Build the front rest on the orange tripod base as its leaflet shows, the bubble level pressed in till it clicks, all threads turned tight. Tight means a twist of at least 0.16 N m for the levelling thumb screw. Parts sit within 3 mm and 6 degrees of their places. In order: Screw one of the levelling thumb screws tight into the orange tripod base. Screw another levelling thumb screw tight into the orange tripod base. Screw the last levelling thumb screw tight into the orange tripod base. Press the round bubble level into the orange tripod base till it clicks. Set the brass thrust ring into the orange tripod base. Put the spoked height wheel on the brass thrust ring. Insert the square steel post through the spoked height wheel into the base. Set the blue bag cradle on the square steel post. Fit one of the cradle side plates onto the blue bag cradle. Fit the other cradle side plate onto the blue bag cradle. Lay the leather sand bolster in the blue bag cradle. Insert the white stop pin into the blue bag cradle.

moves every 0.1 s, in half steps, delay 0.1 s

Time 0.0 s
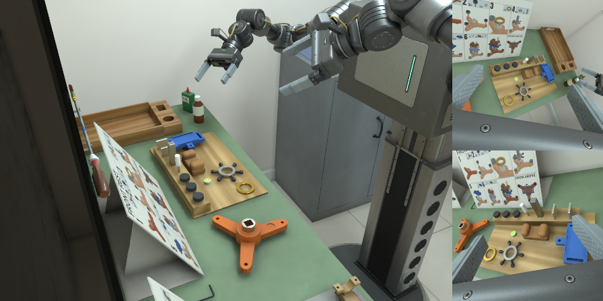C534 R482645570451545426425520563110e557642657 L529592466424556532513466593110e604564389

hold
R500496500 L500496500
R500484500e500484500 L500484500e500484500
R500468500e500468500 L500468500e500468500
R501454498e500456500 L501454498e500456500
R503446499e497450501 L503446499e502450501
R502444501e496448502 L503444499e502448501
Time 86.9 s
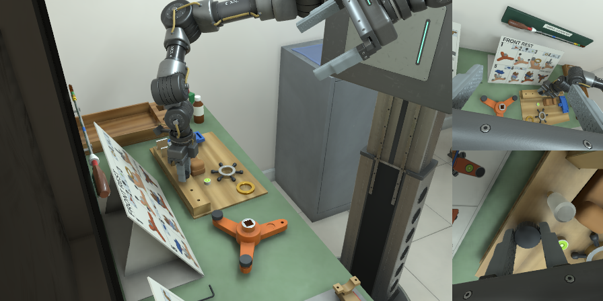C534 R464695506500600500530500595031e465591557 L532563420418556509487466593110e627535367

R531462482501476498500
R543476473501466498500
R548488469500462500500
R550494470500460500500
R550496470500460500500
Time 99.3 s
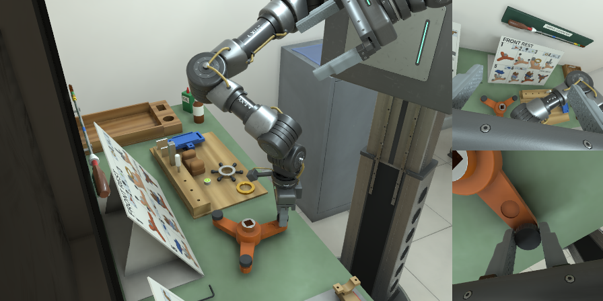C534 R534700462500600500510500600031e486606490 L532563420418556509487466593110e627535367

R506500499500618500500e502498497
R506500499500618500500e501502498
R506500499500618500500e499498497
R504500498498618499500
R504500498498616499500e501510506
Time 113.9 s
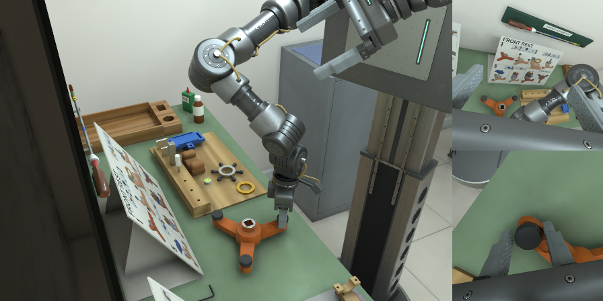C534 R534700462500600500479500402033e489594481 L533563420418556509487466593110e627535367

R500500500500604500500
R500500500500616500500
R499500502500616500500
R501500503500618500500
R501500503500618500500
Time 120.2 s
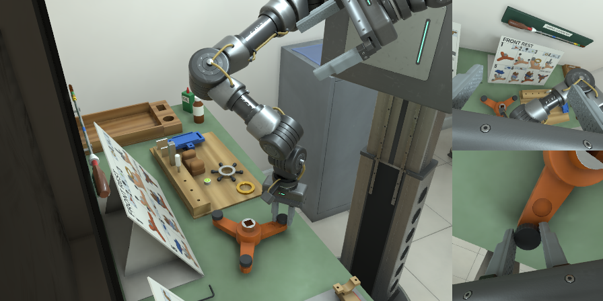C534 R534701462500600500413500550031e487602487 L532563420418556509487466593110e627535367

R503500502500610500500
R504500500498610499500
R504500500498608499500e500516512
R504500500500604500500e500500500
R504500500500586500500e500494496
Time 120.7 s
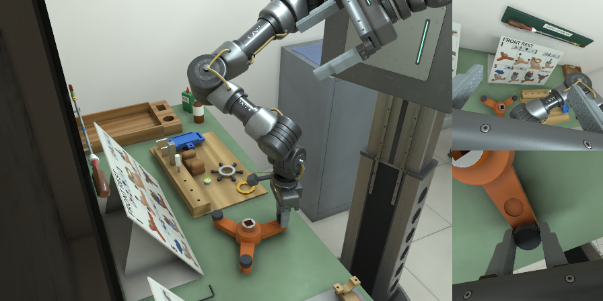C534 R534701462500600500491500600031e487608491 L532563420418556509487466593110e627535367

R504498500498566499500
R504498500498554499500
R503498499500550500500
R504498498500550500500
R504498498498550499500e500494496
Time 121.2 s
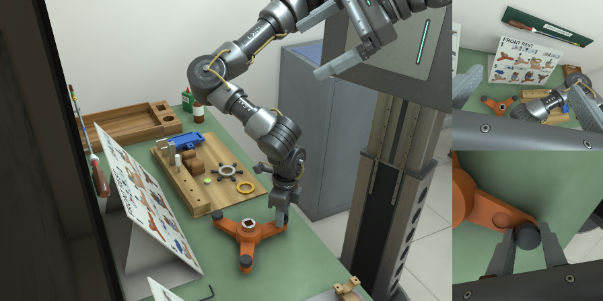C534 R534701462500600500549500587031e487608492 L532563420418556509487466593110e627535367

R504498498498550499500e500484488
R504498498500548500500
R504498498500538500500
R500500500500490500500
R500500500500476500500
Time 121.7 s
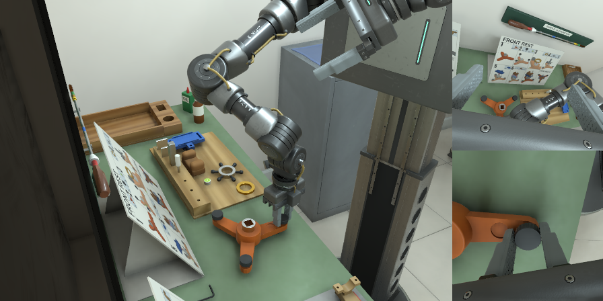C534 R534701462500600500577500563031e487607491 L532563420418556509487466593110e627535367

hold
hold
hold
R500500500500508500500
R500500500500518500500
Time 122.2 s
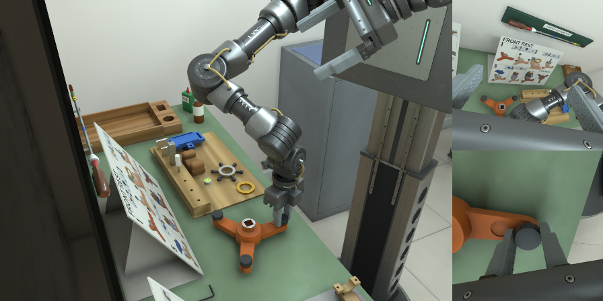C534 R534701462500600500572500569031e487607491 L533563420418556509487466593110e627535367

R500500500500524500500
R500500500500496500500
hold
hold
hold
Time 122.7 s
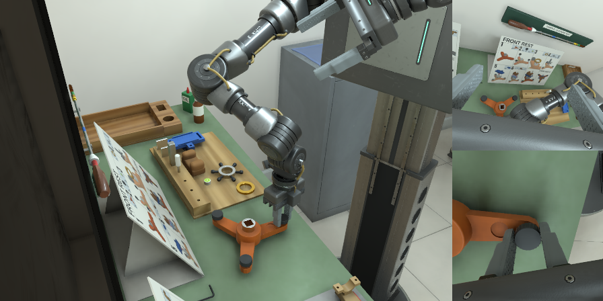C534 R534701462500600500575500566031e487607491 L533563420418556509487466593110e627535367

hold
R500500500500498500513
hold
hold
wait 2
R500498500
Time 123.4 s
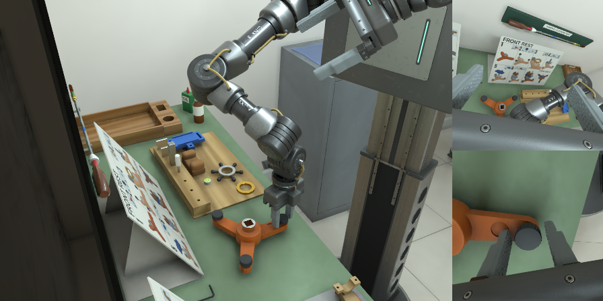C534 R534701462500600500575500567044e487607491 L533563420418556509487466593110e627535367

R500496500
R500486500e498484492
R497476505500498500500e490466489
R478466519500492500500e475452503
R458466540500484500492e455454533
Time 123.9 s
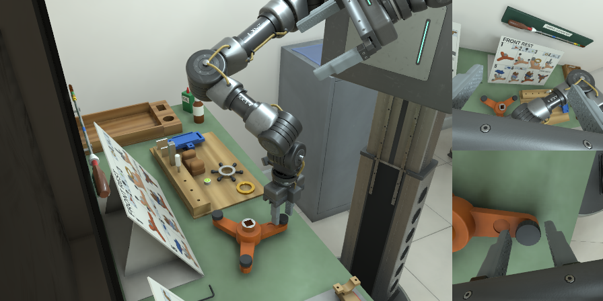C534 R534697463500600500574500568044e486604490 L533563420418556509487466593110e627535367

R436476559500478500500e444462562
R424486570500474500500e439472584
R418494576500472500500
R419498572500472500500
R420500573500472500500
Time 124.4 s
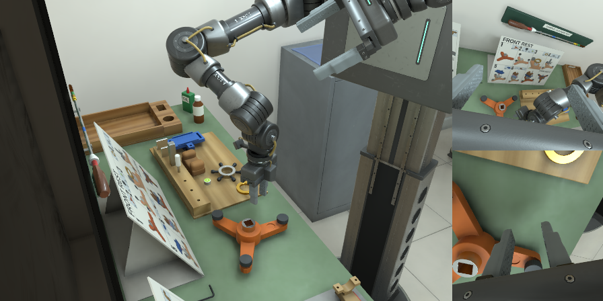C534 R516693479500600500558500582036e473595506 L532563420418556509487466593110e627535367

R422502571500472500500
R422504571500472500500e470476607
R420504573500472500500
R419506574500472500500
R420510573500472500500
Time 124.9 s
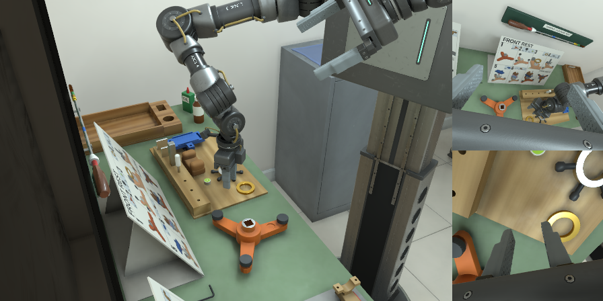C534 R496693497500600500536500593036e464590534 L533563420418556509487466593110e627535367

R426514567500474500500
R440518557500478500500
R456518539499484502500
R474516522501490503500
hold
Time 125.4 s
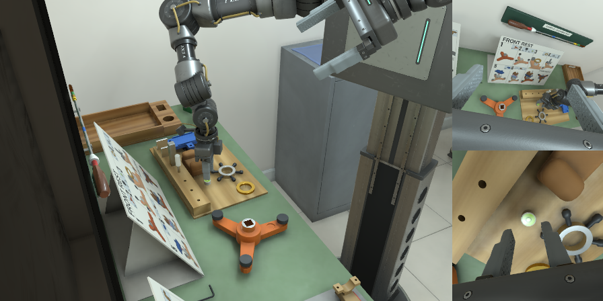C534 R481697512500600499518500598036e464588555 L533563420418556509487466593110e627535367

R499504502
hold
hold
hold
R501504498
R501512498e498500492
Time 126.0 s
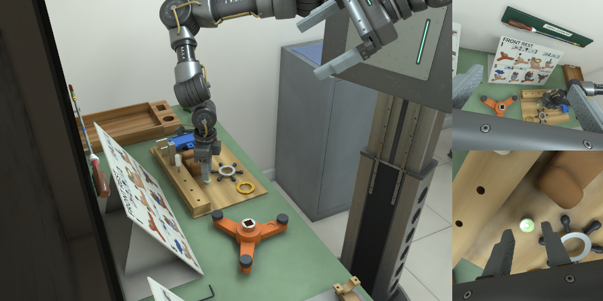C534 R480698512500600500517500599036e464588556 L533563420418556509487466593110e627535367

R501524498
R500530500
R500528500
R500518500498500499500
R500510500
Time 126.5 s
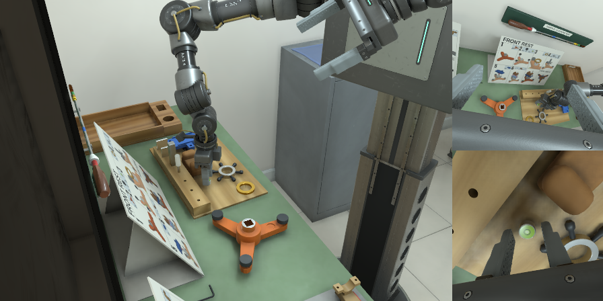C534 R480703512500600500517500599036e464591554 L533563420418556509487466593110e627535367

hold
hold
R500498500500500500475
R500500500
hold
hold
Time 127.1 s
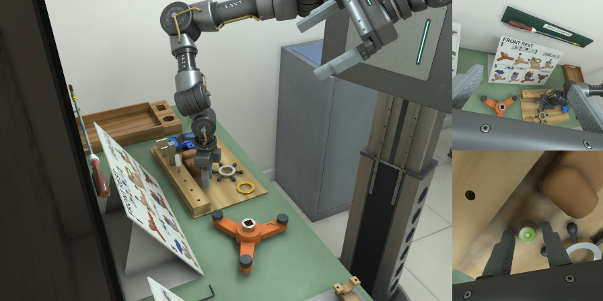C534 R480705512500600500517500599029e465592554 L533563420418556509487466593110e627535367

hold
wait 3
R502488497
R509474489500498500500
R528466468500490500500
R550468444500482500500
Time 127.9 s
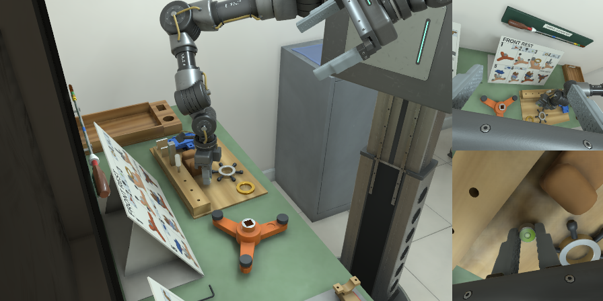C534 R481703511500600499517501599020e464590554 L532563420418556509487466593110e627535367

R567472424502478501500
R574478414502474501500e503502388
R578484412501472498500e511502379
R575488415501474498500
R577490414500474500500
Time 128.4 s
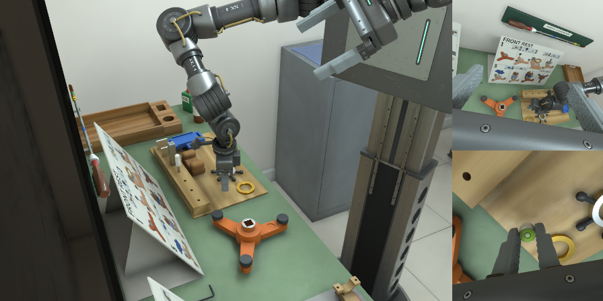C534 R495697495500600500499500600020e464590531 L533563420418556509487466593110e627535367

R577494416500474500500
R577496416500472500500
R577498414500472500500
R571502419500474500500e554504401
R565508425498478499500
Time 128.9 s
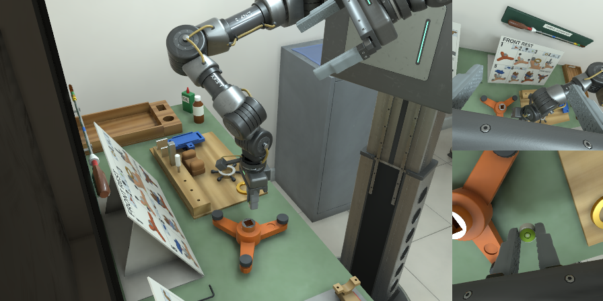C534 R516695471500600500473500596020e474594502 L533563420418556509487466593110e627535367

R546512446498484499500
R529514469500490500500
R510508488
R502502497
hold
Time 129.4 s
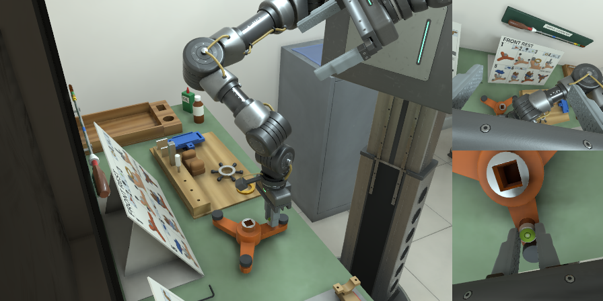C534 R526697458500600500461500592020e484596488 L533563420418556509487466593110e627535367

hold
hold
R500502500
R499508502
R499512502
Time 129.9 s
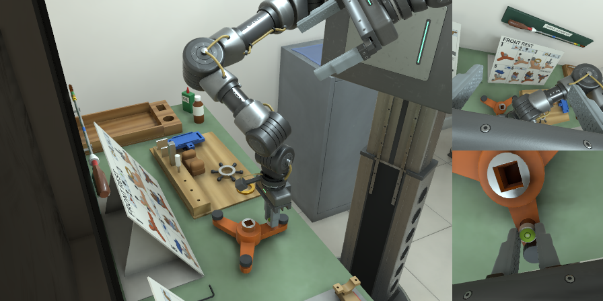C534 R526698458500600500461500592020e484596488 L533563420418556509487466593110e627535367

R499512502
R500510500
R500510500
R501510498
R502508501
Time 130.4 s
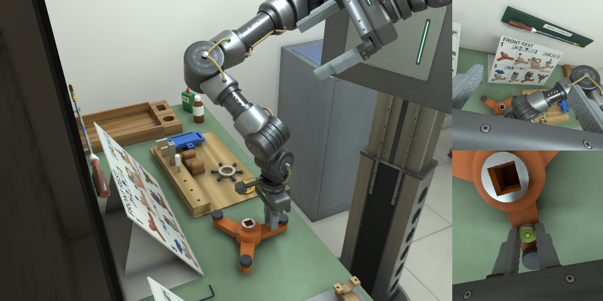C534 R526701458500600500461500592020e484598489 L533563420418556509487466593110e627535367

R502510501
R502512501
R502514501
R502518501
R501520503
R500500500
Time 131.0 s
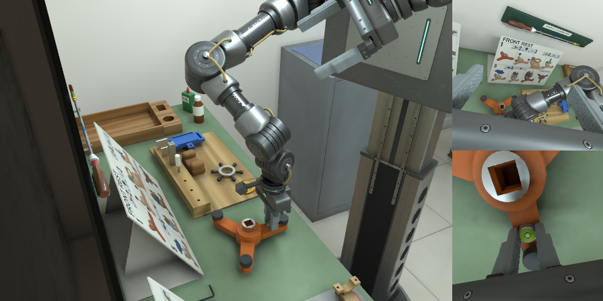C534 R526701458500600500461500592020e484599488 L533563420418556509487466593110e627535367

hold
hold
hold
hold
hold
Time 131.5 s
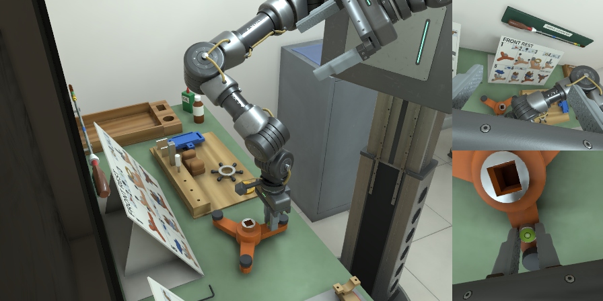C534 R526701458500600500461500592020e484599489 L532563420418556509487466593110e627535367

R500498500500500500516
hold
hold
hold
R502500501
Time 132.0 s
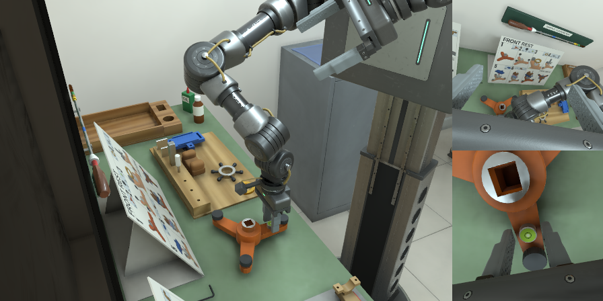C534 R526701458500600500461500592036e484599489 L533563420418556509487466593110e627535367

hold
R499494502
R499482502
R493472507498494503500
R479470518494484510500
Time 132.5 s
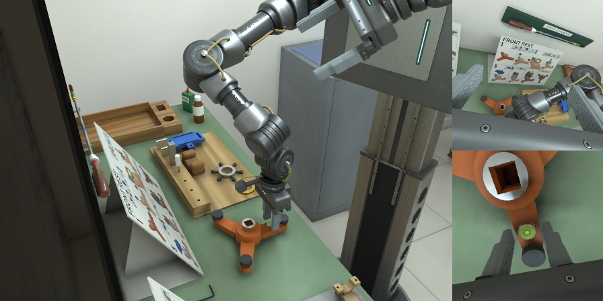C534 R526698458500600500460500592036e484598489 L533563420418556509487466593110e627535367

R466476531492474516536
R461482539490470520500
R462488545487468520500
R466492549485468519500
R469494556485468519500
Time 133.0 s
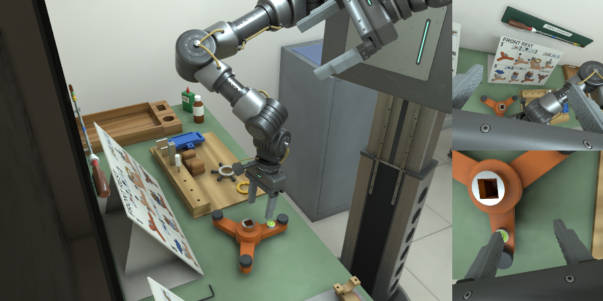C534 R518693467486598489440500580072e479593493 L533563420418556509487466593110e627535367

R473496561484468518500e468526572
R480498561482468517500e464538593
R485500557484472514500
R489500555486476510500
R494502546486480507500
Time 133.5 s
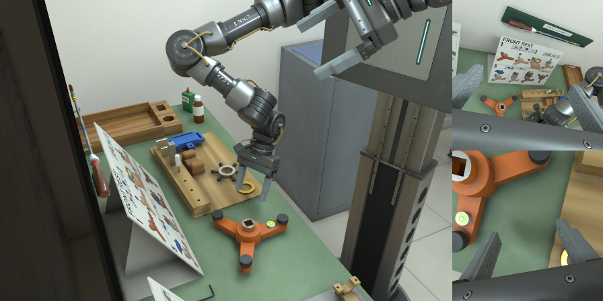C534 R512692482478593471420500561072e471599513 L533563420418556509487466593110e627535367

R497502538488484507500
R500502533491486504500
R499498528491488504500
R496498526491488504500
R493498526490488505500
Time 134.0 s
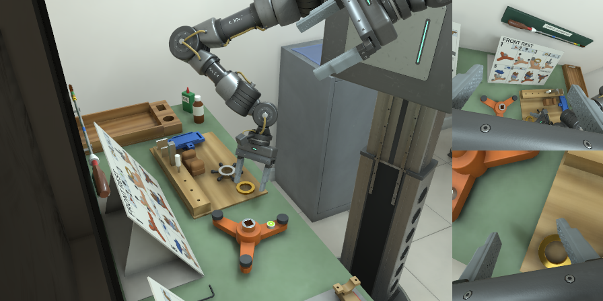C534 R512693492478589461413500550072e470608553 L532563420418556509487466593110e627535367

R492506538487482506500
R492512554483478508500
R492516554483480508500
R495518537487486506500
R498518518491492504500
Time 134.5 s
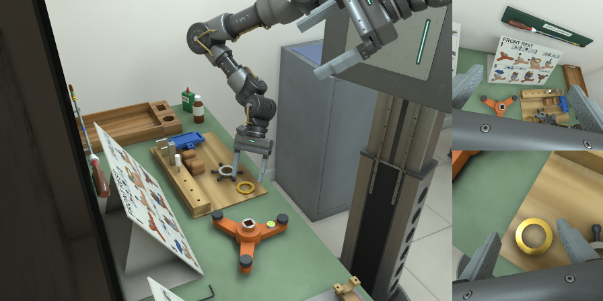C534 R511696503480584450407500537072e481612582 L533563420418556509487466593110e627535367

hold
hold
hold
hold
R499504497
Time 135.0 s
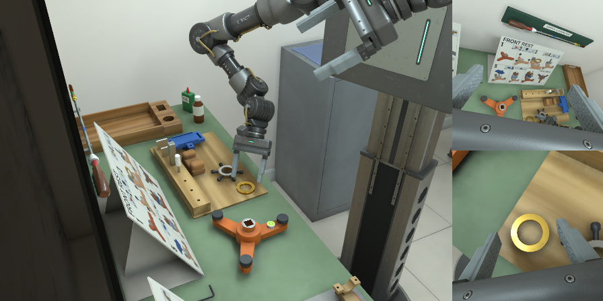C534 R511698505480582446406499534072e482612585 L533563420418556509487466593110e627535367

R497512493
R497522486
R495528485e496514476
R498526489
R498518496
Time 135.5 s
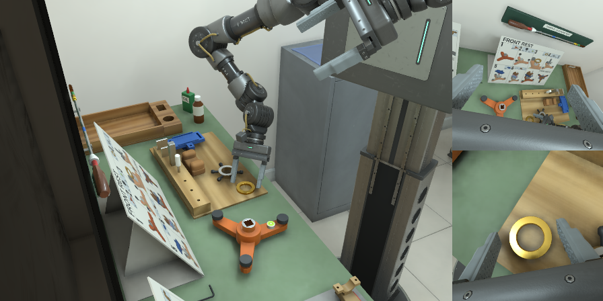C534 R510703503480582446406499534072e482615582 L533563420418556509487466593110e627535367

R502510501
hold
hold
R501500498498500499475
hold
hold
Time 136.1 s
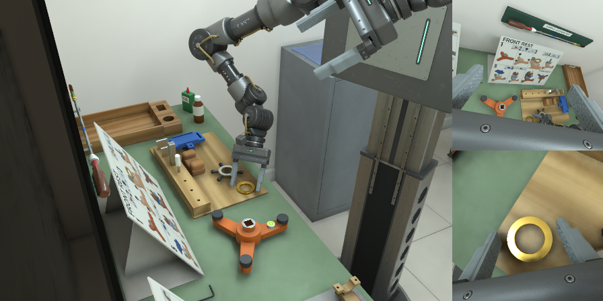C534 R510704503481582446406500534072e482616581 L533563420418556509487466593110e627535367

hold
hold
hold
R500500500502500501491
hold
hold
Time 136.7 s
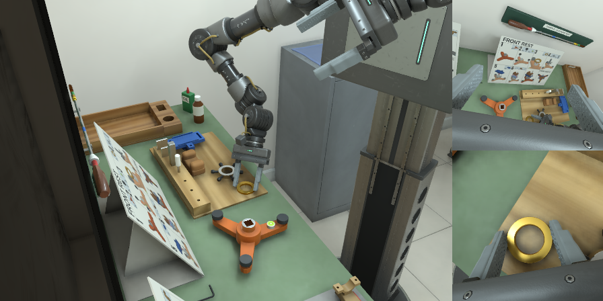C534 R510704503481582446406500534055e482616580 L533563420418556509487466593110e627535367

R500488500
R502472494
R501454469
R502444442
R501444417
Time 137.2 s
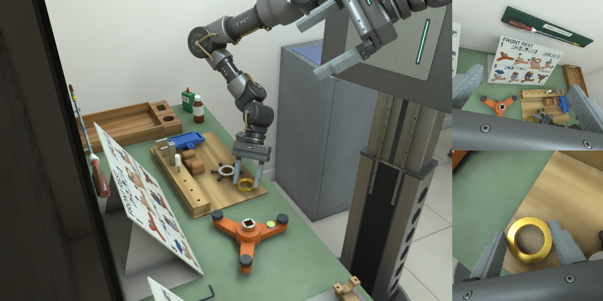C534 R510699500480582446406500534055e481614580 L532563420418556509487466593110e627535367

R503452402
R502462392499498497500e457482385
R503470391e457472363
R501476391
R502480392502500501500
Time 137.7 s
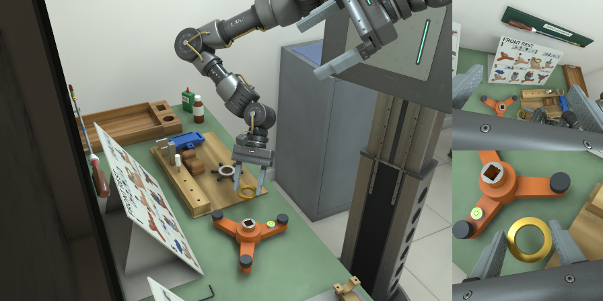C534 R510688476482582445406501533055e472611557 L532563420418556509487466593110e627535367

R501486398
R503494407
R503504433
R500510462
R500506486500498500500
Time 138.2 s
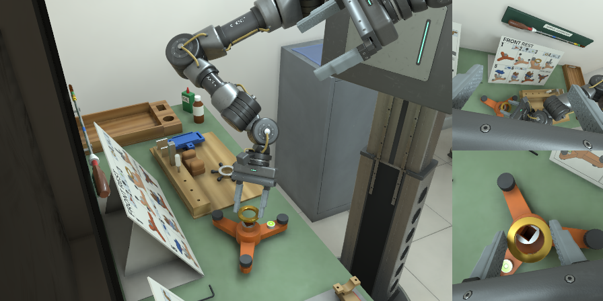C534 R510686451481582446406500533055e470606527 L533563420418556509487466593110e627535367

hold
hold
R502500501
hold
hold
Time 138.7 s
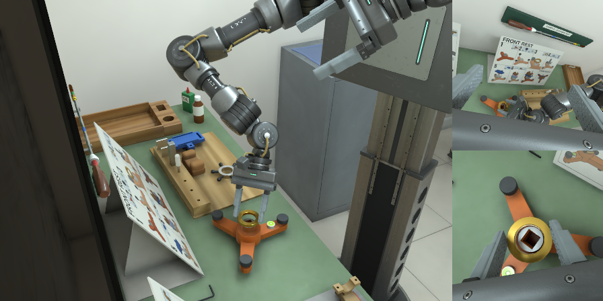C534 R510687449482582446405500532055e471607525 L532563420418556509487466593110e627535367

hold
R500502500
R500506500
R500510500497500501500
R500512500
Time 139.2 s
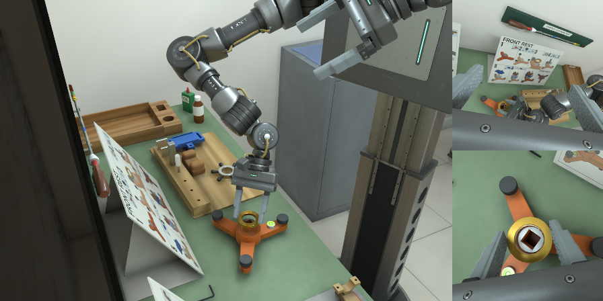C534 R510687449482582446405500532055e471607525 L533563420418556509487466593110e627535367

R500512500
R500510500
R500512500
R500512500
R502512501
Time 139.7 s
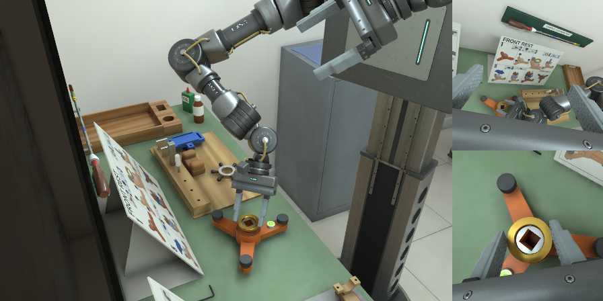C534 R510690449481581445405500532055e472610527 L533563420418556509487466593110e627535367

R502510501
R500510500
R500512500
R500510500
R502504501
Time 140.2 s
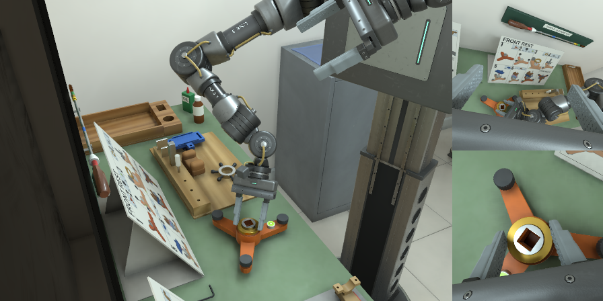C534 R510694449481581445405500532055e473612527 L533563420418556509487466593110e627535367

hold
hold
R500500500
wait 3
R500500500500500500517
R500502500
hold
hold
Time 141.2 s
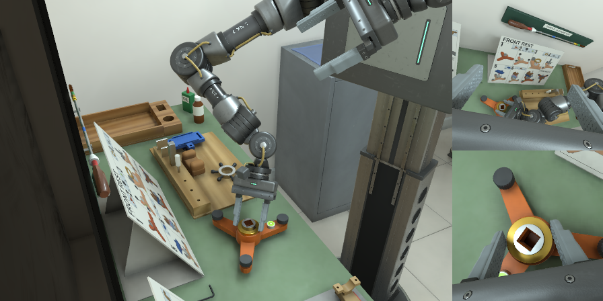C534 R510694449481581445405500532065e473612527 L533563420418556509487466593110e627535367

hold
hold
R500494500
R501482503
R498472515500502500500
R491470544501506498500
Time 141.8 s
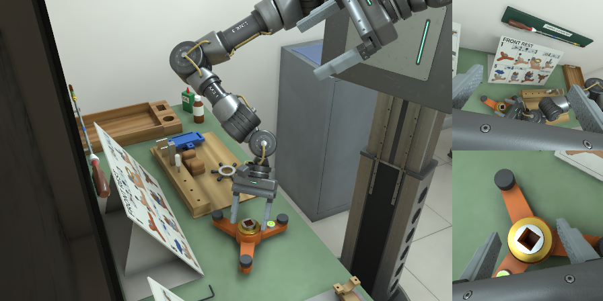C534 R510692449481581445405500532072e472611527 L533563420418556509487466593110e627535367

R485474576501508498496
R480482599500508500500
R479492607500510500500
R479498610500510500500
R479502610500510500500
